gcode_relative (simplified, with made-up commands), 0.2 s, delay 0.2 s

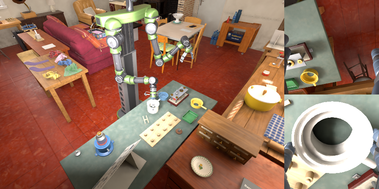R 445 -134 850, 0 0 -100, -70 72 0, 117, tips 0 -68 146, 12 67 147, -12 67 147. L 385 481 1067, 0 0 -100, 34 94 0, 126, tips 0 75 145, 12 -74 147, -12 -74 147. Base. Camera 1136 -902 1875, -56 51 -66, 69 72 -3

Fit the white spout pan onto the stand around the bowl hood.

T1 G91 G1 X2.9 Y-12.6 Z28.9 A0.0 B0.0 C0.0 S101.9
